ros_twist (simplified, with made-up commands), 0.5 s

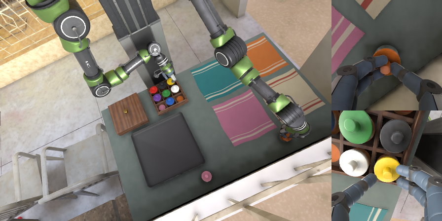R 113 46 74, 0 0 -100, -95 -30 0, 30, tips 0 -24 146, 12 23 146, -12 23 147. L 702 426 54, 1 0 -100, 77 64 1, 4, tips 0 12 145, 12 -7 146, -12 -10 147. Base. Camera 771 -46 1081, -43 -2 -90, 40 90 -20

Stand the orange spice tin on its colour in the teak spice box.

right_twist: {linear: {x: 0.061, y: 0.009, z: 0.074}, angular: {x: 0.00, y: 0.00, z: -0.11}}
right_gripper: {position: 0.030}
right_thumb: {thumb_x: 0.000, thumb_y: 0.000, thumb_z: 0.000}
right_index: {index_x: 0.000, index_y: 0.000, index_z: 0.000}
right_middle: {middle_x: 0.000, middle_y: 0.000, middle_z: 0.000}
left_twist: {linear: {x: 0.000, y: 0.000, z: 0.000}, angular: {x: 0.00, y: 0.00, z: 0.00}}
left_gripper: {position: 0.000}
left_thumb: {thumb_x: 0.000, thumb_y: 0.000, thumb_z: 0.000}
left_index: {index_x: 0.000, index_y: 0.000, index_z: 0.000}
left_middle: {middle_x: 0.000, middle_y: 0.000, middle_z: 0.000}
cmd_vel: {linear: {x: 0.000, y: 0.000}, angular: {z: 0.000}}
